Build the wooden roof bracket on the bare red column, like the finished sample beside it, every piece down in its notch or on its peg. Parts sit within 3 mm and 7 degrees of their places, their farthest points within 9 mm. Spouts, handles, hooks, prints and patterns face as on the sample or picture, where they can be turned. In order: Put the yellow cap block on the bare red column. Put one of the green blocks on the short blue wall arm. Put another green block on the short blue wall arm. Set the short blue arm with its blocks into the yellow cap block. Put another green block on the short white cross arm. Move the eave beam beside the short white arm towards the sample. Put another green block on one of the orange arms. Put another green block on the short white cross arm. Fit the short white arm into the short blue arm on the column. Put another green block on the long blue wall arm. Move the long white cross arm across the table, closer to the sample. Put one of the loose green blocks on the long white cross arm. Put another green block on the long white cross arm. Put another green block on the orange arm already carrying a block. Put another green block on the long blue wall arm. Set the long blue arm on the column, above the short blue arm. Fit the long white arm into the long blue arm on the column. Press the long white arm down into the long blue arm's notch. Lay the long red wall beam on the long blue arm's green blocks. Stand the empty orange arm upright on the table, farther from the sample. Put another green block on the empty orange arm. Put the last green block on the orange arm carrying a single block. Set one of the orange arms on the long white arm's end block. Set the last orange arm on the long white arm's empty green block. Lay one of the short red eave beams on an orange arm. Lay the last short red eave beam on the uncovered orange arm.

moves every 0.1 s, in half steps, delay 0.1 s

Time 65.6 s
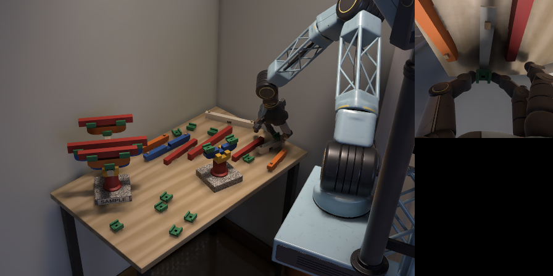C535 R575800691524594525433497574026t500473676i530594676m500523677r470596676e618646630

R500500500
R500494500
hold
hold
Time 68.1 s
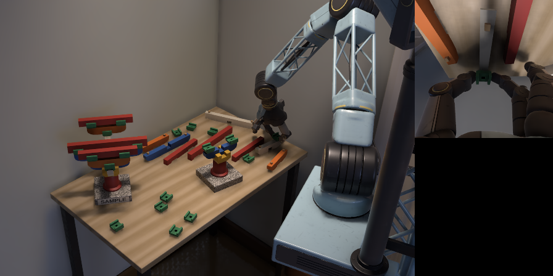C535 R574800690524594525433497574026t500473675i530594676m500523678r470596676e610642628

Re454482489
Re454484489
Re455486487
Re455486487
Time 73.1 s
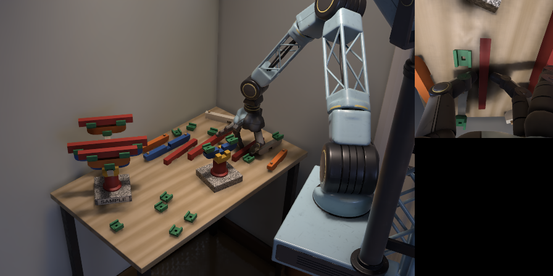C535 R544806677495600505425493566027t500473676i530623659m500524678r470624657e602644630

Rt500510500m500495500
R500500500t500505500m500495500
Rt500501500m500498500
R500498500t500506497i500499500m500486494r500498502
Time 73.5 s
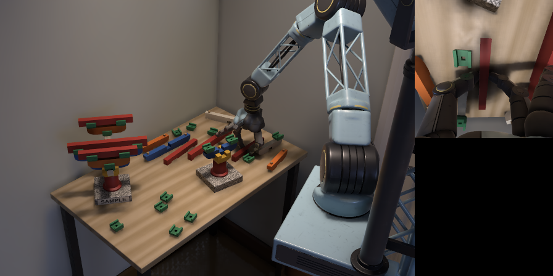C535 R544806677495600505425493566016t500479676i530623659m500519679r470625657e602644630

R500486500t500515493i500496503m500474488r500494505
R498466499t500520491i500493506m500468484r500493506
R497432496t500520491i500493505r500492506e528464469
R498404495t500521491i500495504m500469484r500492506
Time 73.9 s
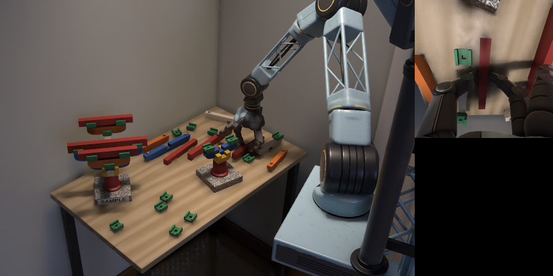C535 R543801677495600505425493566013t500480675i530615665m500516677r470619662e605640627

R495382488i500495503r500492506
R486376479499500502500i500494504r500492505
R478378464499504502500r500492505e515432424
R473386449498506499500i500494504r500492505e504434420
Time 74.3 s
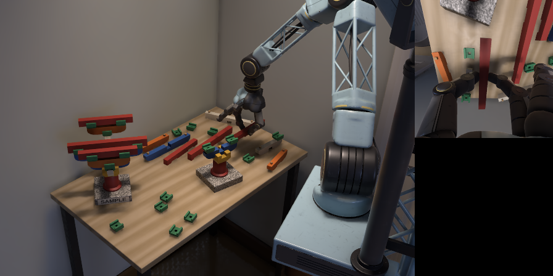C535 R541776674494600505425492566013t500480675i530608670m500516677r470609669e609626612

R462400430498510499500t500520491r500492505e489436417
R450416415498514499500r500492504e476440417
R445436403498518499500e465448420
R438456395498520499500i500500499e461456425
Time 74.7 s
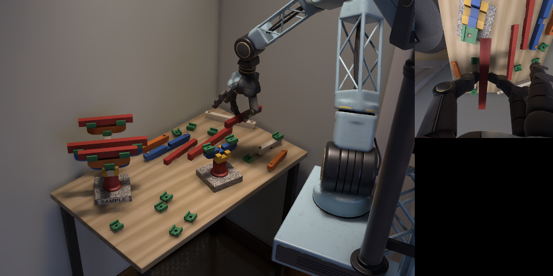C535 R533756658495600506431492572013t500480675i530604673m500516677r470600674e604613594

R434474390499520502500i500501499r500496502e456464434
R434488390499520502500i500499500e453472443
R432502389498520499500i500496502e451480456
R431510391498520499500e450488467
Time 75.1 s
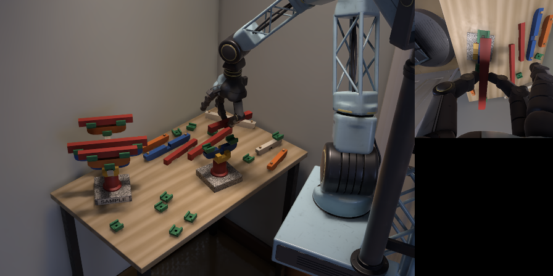C535 R519751635495600507443492582013t500480675i530603673m500516677r470595676e594606581

R435518396500520500500e455494478
R440522403499518502500i500497501e459500492
R441526410499518502500e455506499
R443528416497518501500i500497501
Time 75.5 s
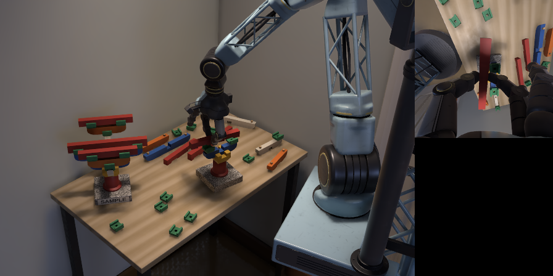C535 R505755613497600507455492589013t500480675i530598675m500516677r470595677e584606578

R445530416498516499500i500497501
R447532420500516500500
R446534422499516502500
R447536425499514502500
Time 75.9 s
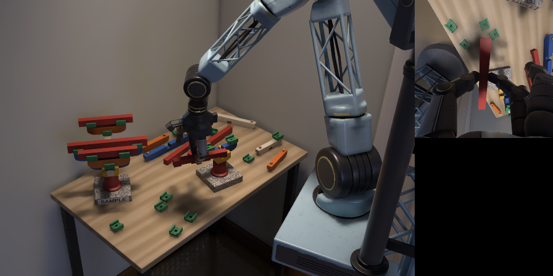C535 R494762595498600507467492594013t500480675i530595676m500516677r470595677e570608577

R450536428500514500500e434520501
R447538429500516500500e432522500
R447540429501516503500e427524493
R447544429501516503500e423528487
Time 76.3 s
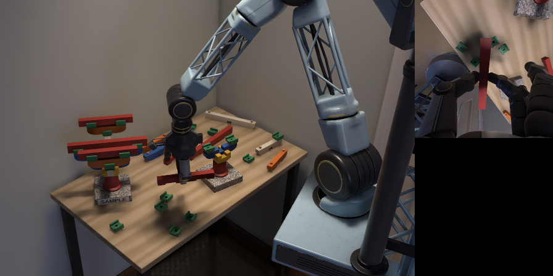C535 R482771580499600507478492597013t500480675i530595676m500516677r470595677e555613577

R445546428500516500500e420532485
R442548431500516500500e415536480
R440552430500518500500e413540477
R435558430499520502500e408548472
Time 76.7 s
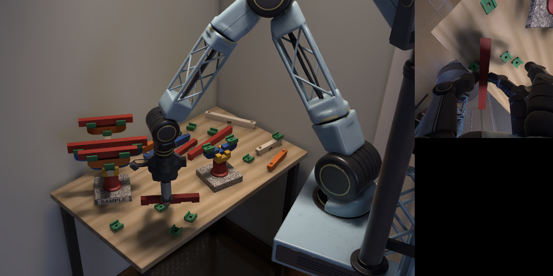C535 R470781564500600508490492599013t500480675i530595676m500516677r470595677e537621573

R431564430501522503500e405554466
R428568439502520501500
R430568452502518501500
R448558475499514502500
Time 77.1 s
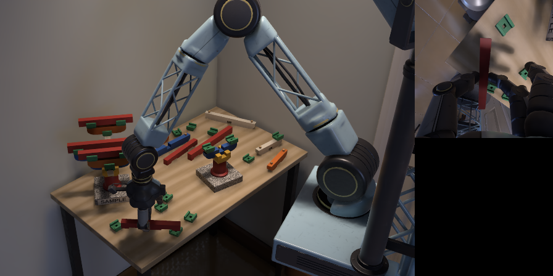C535 R456795550501600508506492600013t500480675i530595676m500516677r470595677e517634566

R466542496
R483524507501502503500
R493512505
R500504500
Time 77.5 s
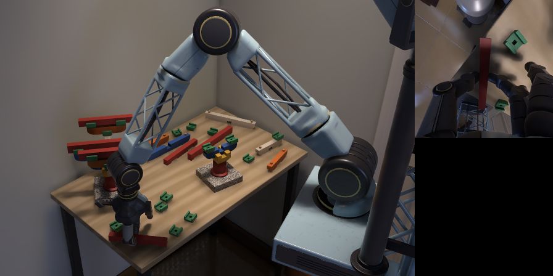C535 R449804549501600508511492599013t500480675i530595676m500516677r470595677e511639565

hold
hold
hold
hold
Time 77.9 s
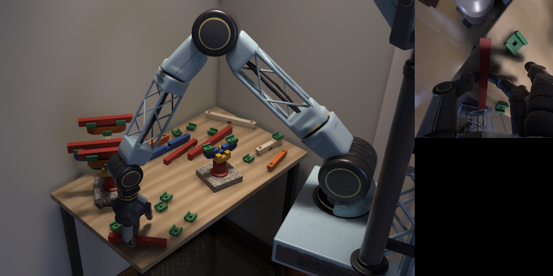C535 R449804549501600508511492599013t500480675i530595676m500516677r470595677e511639565

R500504500498500499500
R498508499
R498510499
R500508500
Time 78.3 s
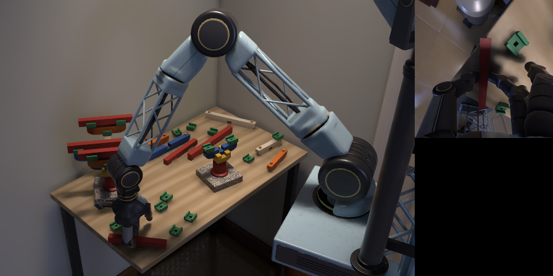C535 R449805548501600507511493599013t500480675i530595676m500516677r470595677e510641565

R502506501
R502506501
hold
hold
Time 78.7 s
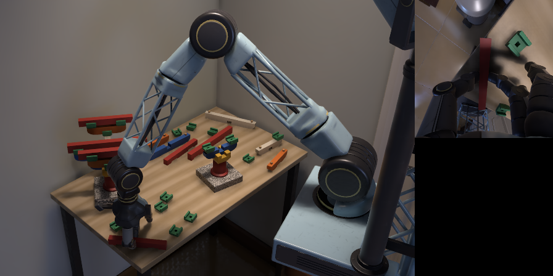C535 R449806549501600507511493599013t500480675i530595676m500516677r470595677e509641565

R500500500
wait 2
Rt500510496m500483493
R502498501t500499500m500499500
Rm500501500
R500500500
R500502500t500500499
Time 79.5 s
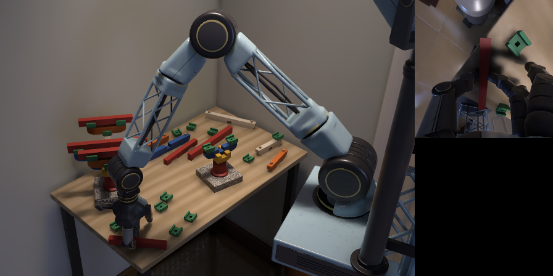C535 R449806549501600507511493599017t500478675i530595676m500518678r470595677e509641565

R500498500t500499500m500500499
R502486501t500495500i500502499m500504500r500502499
R504470502500498500500t500490500i500515492m500510500r500516491e520484513
R512456504500490500500t500487500i500517491m500514500r500517491
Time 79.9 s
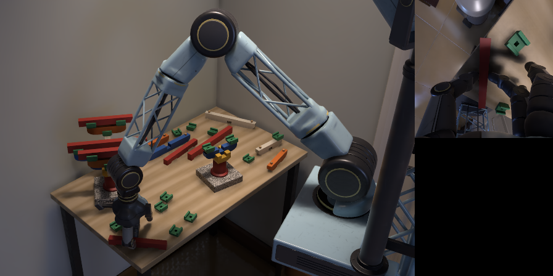C535 R449803549501600508510492599024t500474675i530598674m500522678r470598675e511639566

R522450509497482501500t500491500i500516490m500510500r500516490
R537458515497464501500i500515489r500515489
R550470522498448499500i500513490r500512490
R555480525498440499500i500510492r500510492
